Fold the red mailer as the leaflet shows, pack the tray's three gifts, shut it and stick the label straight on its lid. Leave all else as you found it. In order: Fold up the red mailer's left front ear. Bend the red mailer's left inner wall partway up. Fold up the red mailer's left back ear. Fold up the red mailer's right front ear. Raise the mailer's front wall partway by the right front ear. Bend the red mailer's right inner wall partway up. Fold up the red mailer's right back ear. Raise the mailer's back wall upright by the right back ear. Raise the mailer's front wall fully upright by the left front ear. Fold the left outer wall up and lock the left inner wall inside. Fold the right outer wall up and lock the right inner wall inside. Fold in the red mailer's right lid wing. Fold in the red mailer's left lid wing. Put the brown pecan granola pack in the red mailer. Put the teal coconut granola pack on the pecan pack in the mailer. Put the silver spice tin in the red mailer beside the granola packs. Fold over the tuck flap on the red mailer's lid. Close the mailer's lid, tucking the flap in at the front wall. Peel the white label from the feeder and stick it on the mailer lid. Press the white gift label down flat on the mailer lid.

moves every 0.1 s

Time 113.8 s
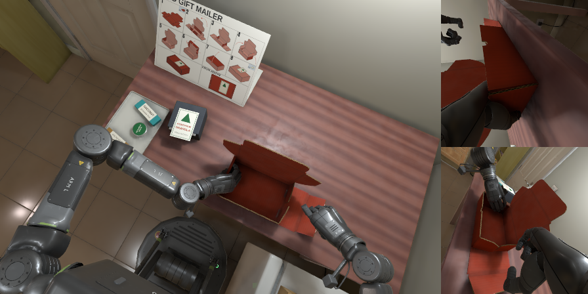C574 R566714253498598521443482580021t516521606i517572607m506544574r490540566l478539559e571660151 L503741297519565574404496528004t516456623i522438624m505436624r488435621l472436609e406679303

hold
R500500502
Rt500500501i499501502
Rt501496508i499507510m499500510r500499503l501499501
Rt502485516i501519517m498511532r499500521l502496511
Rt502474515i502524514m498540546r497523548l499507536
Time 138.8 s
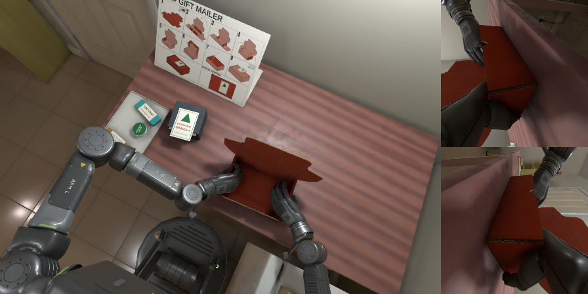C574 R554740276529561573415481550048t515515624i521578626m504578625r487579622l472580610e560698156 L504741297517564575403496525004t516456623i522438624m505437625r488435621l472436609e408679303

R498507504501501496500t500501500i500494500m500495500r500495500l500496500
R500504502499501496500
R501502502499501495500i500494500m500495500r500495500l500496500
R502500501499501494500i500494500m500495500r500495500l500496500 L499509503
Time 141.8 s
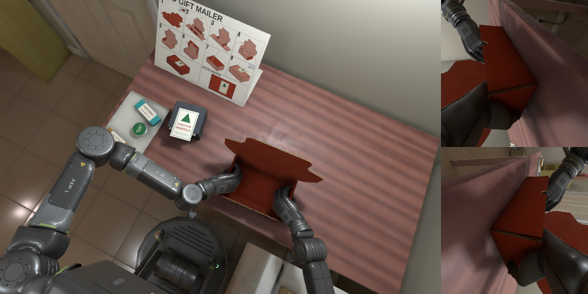C574 R557740275540562567413503549009t515534621i520558624m504559624r487560622l472559610e565691158 L504741297517564575403496525004t516456623i522438624m505436625r488435621l472436609e408679302

R500516503503499498500r500503500l500503500
R500516503504499498500t502501500
hold
R499515502
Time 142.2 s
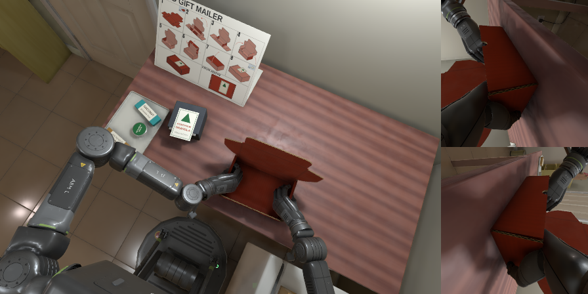C574 R557741275540563567413503550013t516534621i520561624m504562624r487563622l472562610e565691158 L504741297517564575403496525004t516456623i522438624m505436625r488435621l472436609e409679302

hold
hold
R499511502503499499500t501490502i500509501m500509501r500510500l501509500 L499507503
R500506502502499499500t500481503i500515501m500515501r500511500l500514500 L499505503502499500500
R500501502502499500500t500472503i501519501m500517501r500515500l500520500 L499503502501500500500
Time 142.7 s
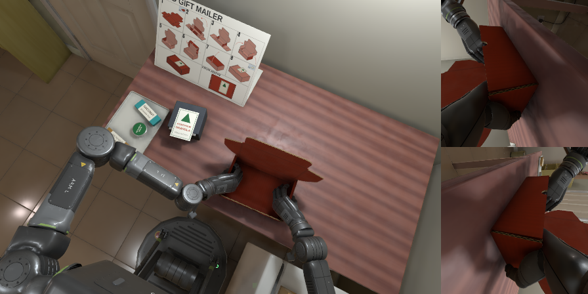C574 R557741275540565565413503550023t517529622i520567625m504567625r487569622l472567610e565691159 L504741297516565575403496525004t516456623i522438624m505436625r488435621l472436609e409679303

R499497502502499500500t500469500i501518500m500518500r501514500l499521499 L499501502
R497495502t499480499i501518500m500518500r500517500l501519496 L496501503
R493495501502500500500t499487499i500516500m500518500r500520500l501515495 L493501505501501499500
R488495500500500500500t499490499i500516499m500517500r500520499l500513494 L490501507501502499500
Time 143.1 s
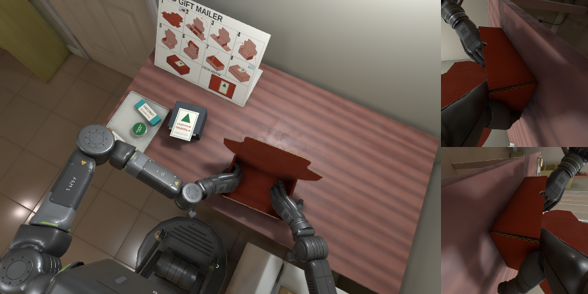C574 R556740275539565565413503549084t516495624i521594626m504594626r487592622l472595607e565690158 L503741297517565574404495526004t516456623i522438624m505436625r488436621l473437609e407679303

R484494500499501500500i500511498m500512499r500512499l500509495 L486501508501503499500
R485493500499501501500i500506499r500507499 L486501508501503499500
R487493499498500502500 L488502507
R493491497497499506500i500501500m500501500r500502500 L493504504502501499500
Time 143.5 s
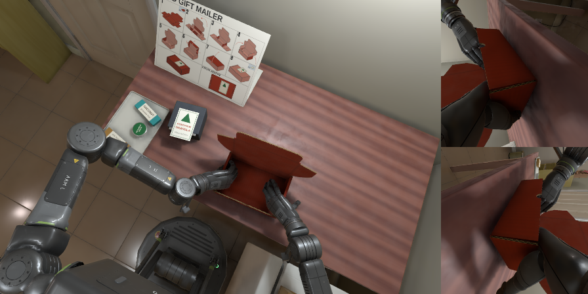C574 R551738275539567563413503550096t515488623i521606624m504606625r487606621l473601604e565691159 L499741300519565574404495529004t517455623i522437624m505437625r488436621l473438609e402677304

R496487496496498510500 L496506503
R498479495492499510500 L497508502502501499500
R496472495488501509500 L497510503
R495473496487502508500
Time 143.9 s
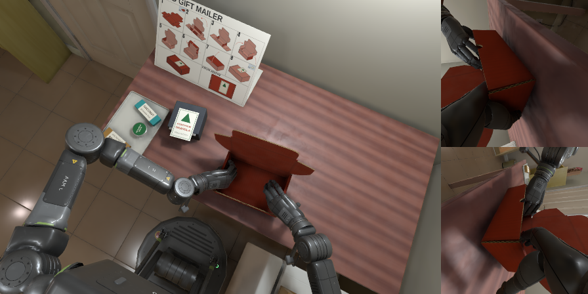C574 R549730272528578556413496550096t515488623i521606624m504607625r487607621l473601604e567686160 L499741300520564574405496530003t517456623i522437624m505437624r488437621l473438609e401678304

R494479497488502508500 Li498518493r500504499l500501500
R494483498488503508500 L497510502503500500500
R494484499488503508500
R494484499488503507500
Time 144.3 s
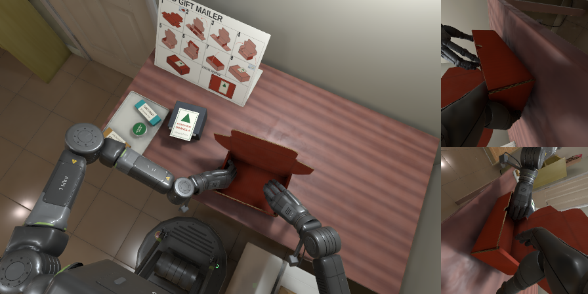C574 R546722270520589540416495554096t515488623i521606624m504607625r487607621l473601604e569684164 L499741300520565573405496530003t516455623i521437624m505437624r488438621l473439609e401678304

R495485498489503506500
R496490499493502504500
hold
hold
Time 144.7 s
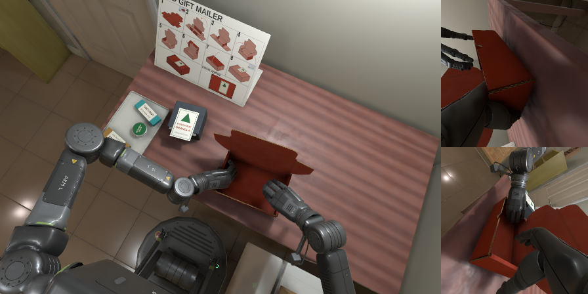C574 R545719268516594530418496556096t515488623i521606624m504607625r487607621l473601604e570684168 L499741300520565573405496530003t516455623i521437624m505437624r488438621l473439608e401678304

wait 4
R499500501
hold
hold
R500500501
hold
R506501501499502504500 L498509503504500501500
R517501500498505509500 L498509502504500502500
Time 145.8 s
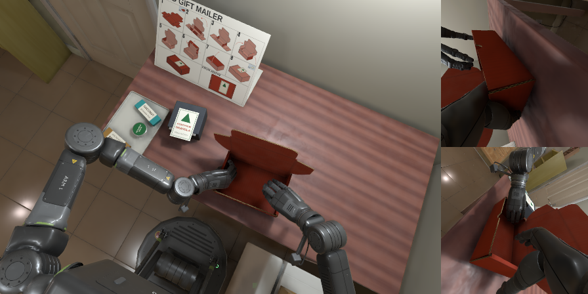C574 R545719268514594530418494557096t515488623i521606624m504607625r487607621l473601604e570684167 L499741300520565573405496530003t516455623i521437624m505437624r488438621l473439608e401678304

R526502498497508513500 L498509502505500504500e510500499
R530503497497510514500 L499509502506500505500
R530503498496510515500 L499509502506500506500
R529502498496510515500 L498509502505500505500
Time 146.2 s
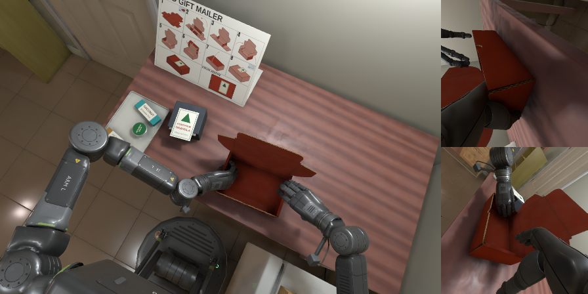C574 R557720267498597525429481568096t515488623i521606624m504607625r487607621l473601604e569684165 L500741300516564575405488530003t516456623i521437624m505437624r488438621l473439608e405674304

R529502498496510515500 L497509503505500503500
R528502498496510515500
R527502498496510515500e500501503
R528502498496510515500
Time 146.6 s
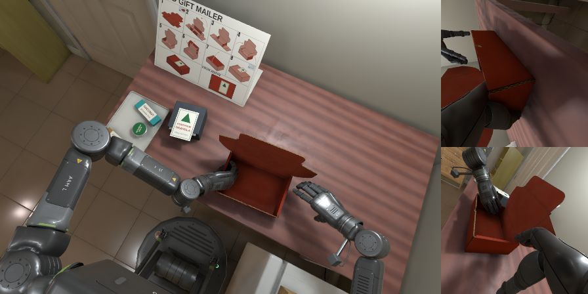C574 R568721265480596522445471578096t515488623i521606624m504607625r487607621l473601604e569685165 L500741300514563576406485530003t517455623i521437624m505437624r488438621l473439608e407674304

R527501499496510514500
R525501501496510514500
R523501506496510515500
R518502513497510515500
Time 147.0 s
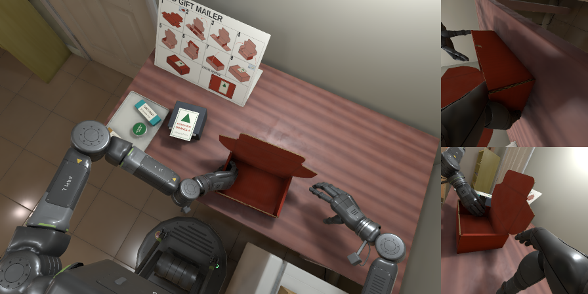C574 R577721264465591521462465586096t515488623i521606624m504607625r487607621l473601604e569687170 L500741300514563576406485530003t517455623i521437624m505437624r488438621l473439608e407674304

R510502520497510514500
R501502525496510515500
R492502525496510515500
R483502522496510514500
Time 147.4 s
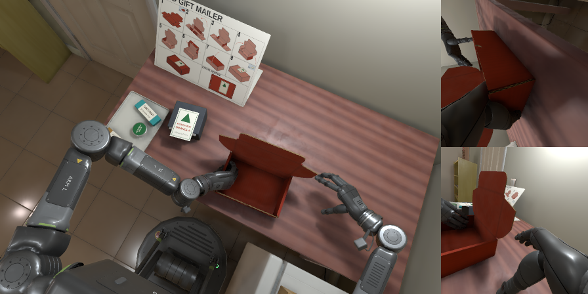C574 R579722274446581524485463592096t515488623i521606624m504607625r487607621l473601604e567691179 L500741300514563576406485530003t517455623i520437624m505437624r488438621l473439608e406674304

R477502515496510514500
R473501507497509513500
R475500494497508510500e500500474
R480499482496506506500e503491465
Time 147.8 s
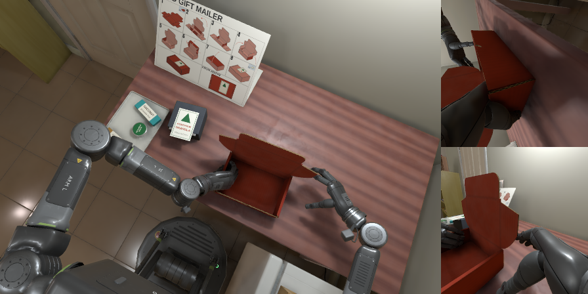C574 R569722277436571528504467594096t515488623i521606624m504607625r487607621l473601604e566693174 L500741300514563576406485530003t517455623i521437624m505437624r488438621l473439608e407674304

R482497477494507504500
R480496479492509504500
R475494485491510504500
R471494491490510504500i501498501
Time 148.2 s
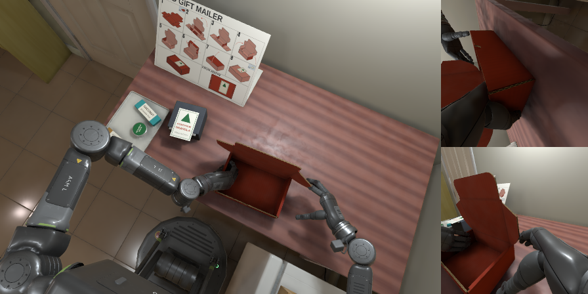C574 R561721268435570529518478596096t515488623i520608623m504607625r487607621l473601604e568685158 L500741300515563576406485530003t517455623i520437624m505437624r488438621l473439608e406674304

R468495498490510504500
R469495505490509504500
R471495512490509504500i503497501
R475496518490508503500
